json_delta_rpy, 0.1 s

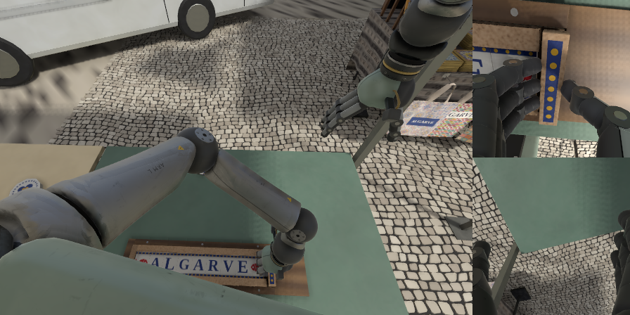R 532 -176 453, 0 0 -100, 0 100 0, 126, tips 0 -75 145, 23 74 147, 0 74 147, -23 74 147. L 284 -63 40, -1 4 -100, 21 -98 -4, 19, tips 0 19 145, 23 -18 147, 0 -18 146, -23 -18 147. Base. Head 14 53. Camera 128 16 809, 58 15 -80, 24 -97 0

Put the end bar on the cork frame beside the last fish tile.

{"left": {"position": {"x": 0.2, "y": 0.9, "z": -0.5}, "grip": 0.03}}
